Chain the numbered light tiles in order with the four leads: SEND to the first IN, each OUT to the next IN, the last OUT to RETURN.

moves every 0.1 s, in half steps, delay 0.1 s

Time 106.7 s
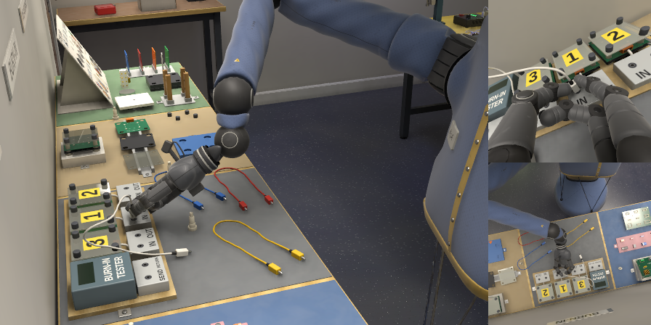C526 R436668543417554483506538592000t500492669i515517679m485475619e514567658

Rt500509493
Rt500510493
hold
hold
Rt500516494i500480491
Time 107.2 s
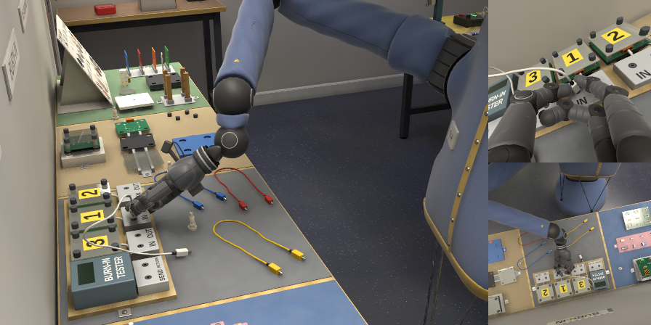C526 R436668543417554483506538592000t500493667i515516679m485475619e514567658

Rt500518493i500479490
hold
Ri500476489
Ri500474489
hold
hold
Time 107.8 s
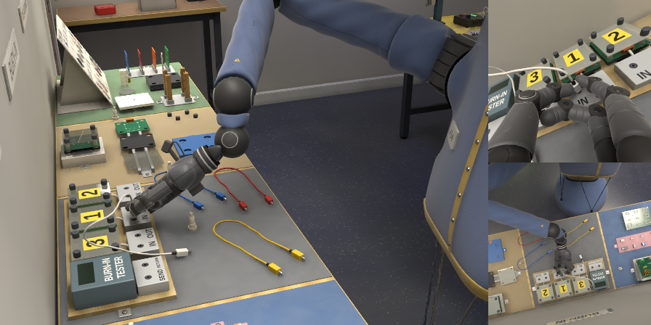C526 R436667543417553483506538592000t500497668i515519679m485475619e514567658

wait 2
R502506500
R502512500500500498500
R502516500
R502520500
hold
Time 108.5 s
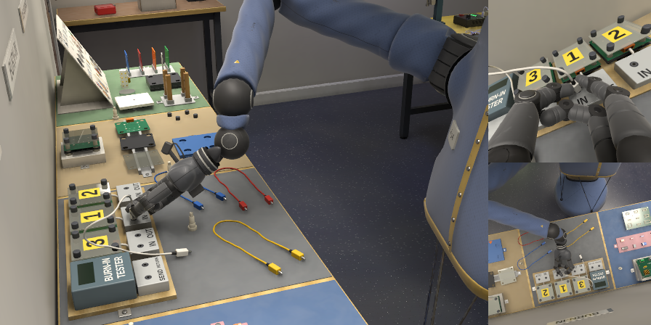C526 R436669543417554483506538592000t500496668i515519679m485475619e514568658

R504512500
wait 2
R504504500
R504496500
R502496500
hold
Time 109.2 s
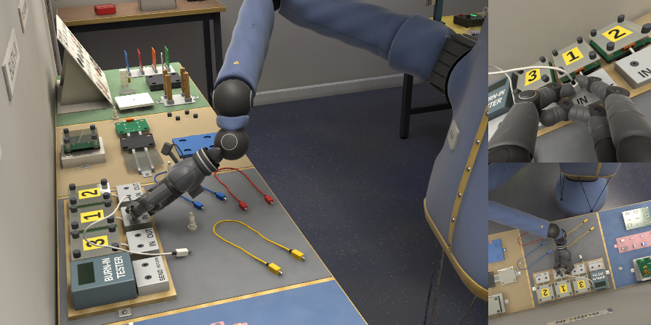C526 R436669543417554483506538592000t500496669i515519679m485475619e514568658

hold
Rt500479505i500515500
Rt500485500i500511497
R502496498t500485500i500511497
Rt500491498i500510499
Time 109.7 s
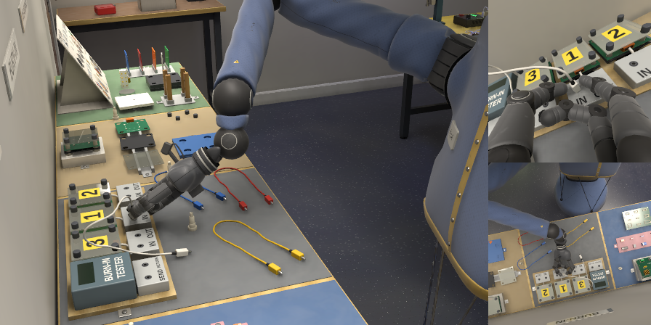C526 R436669543418554483506538592000t500483670i515527677m485475619e514568659

Rt500498500i500504501
Rt500502501i500500502
hold
hold
Ri500499500
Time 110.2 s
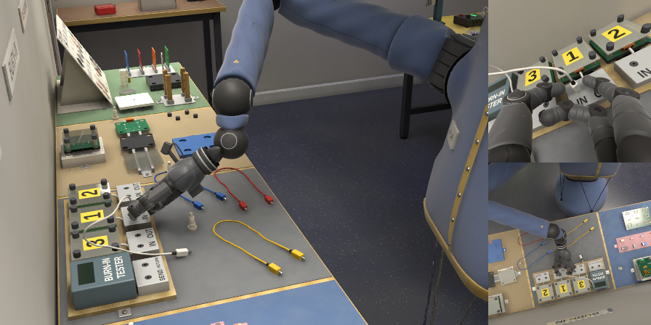C526 R436668543418554483506538592000t500482670i515531678m485475619e514568658

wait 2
R522480503e510482505
R540460506502500498500e516462503
R547440493511500491500e500426462
R543432478521502483500e483394417
R534440468533504476500e471390386
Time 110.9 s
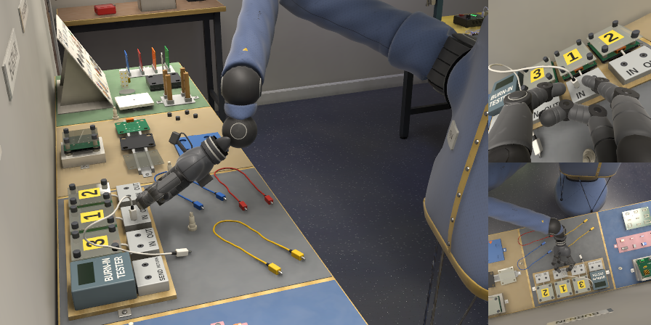C526 R442661544419557484507536593000t500482670i515531678m485475619e516559656

R524456465540504468500
R522470463542502462500
R526478459542502460500
R529488458540500458500
R529496454539498456500
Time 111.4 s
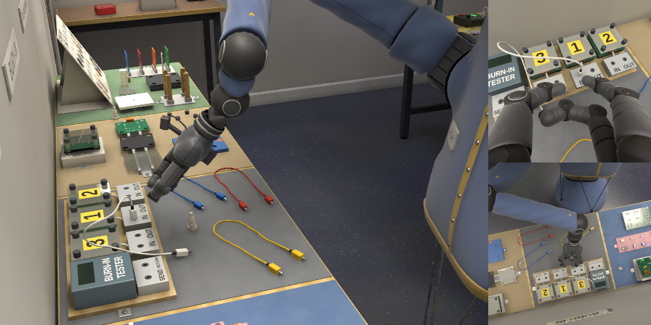C526 R450652536439579508512499599000t500482670i515531678m485475619e509533623

R527506455537496454500
R527512455535496454500e471494370
R522518459531496456500e488480363
R520520463527496455500e500476360
R518524467525496455500e491504371
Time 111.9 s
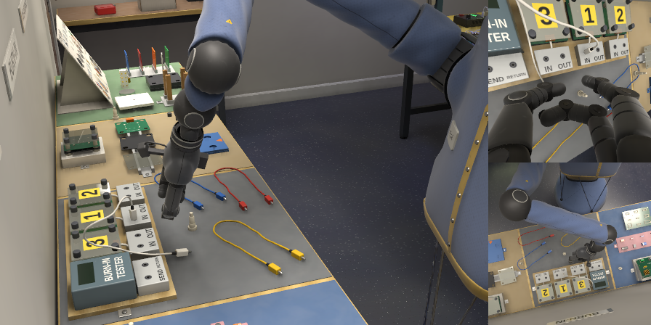C526 R457655526474590535500464593000t500482670i515531678m485475619e503526588

R516530473523494453500e479536379
R511536477521496453500e485538373
R509534479517496457500e502524362
R509530479512498467500e511516374
R511528483507498480500e512516405
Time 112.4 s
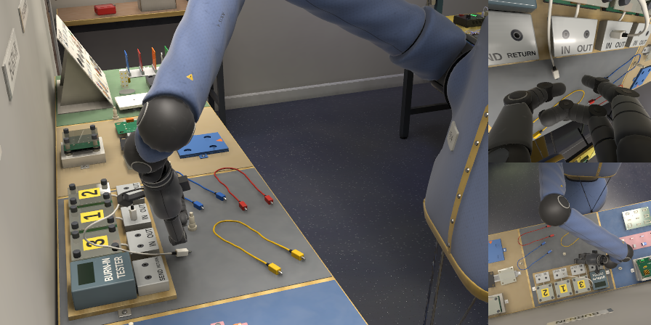C526 R461662520508586551479451585000t500482670i515531678m485475619e501530552

R509522490503498490500e507514442
hold
R502500500500500500500
R502498500
hold
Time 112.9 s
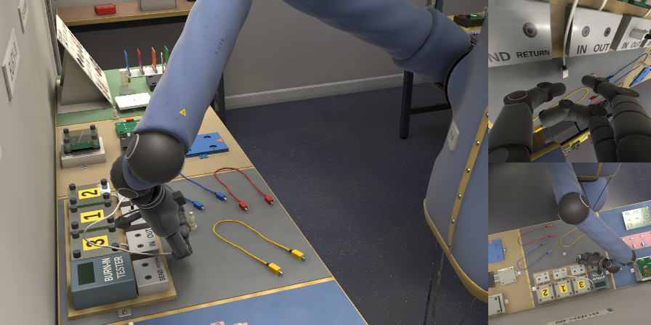C526 R463668517519581555471451582000t500482670i515531678m485475619e503532539

hold
R498506500e499508490
R496516500e501508482
R496520500500498502500e501508478
R496518500e499510482
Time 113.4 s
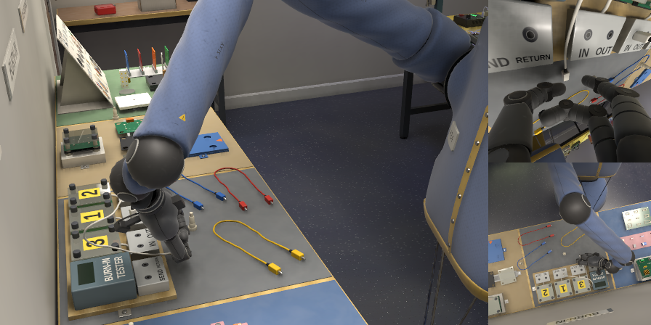C526 R462671517519581555471451582000t500482670i515531678m485475619e504532537

R498518500e495516488
R500520500
R502516500
R502510500
hold
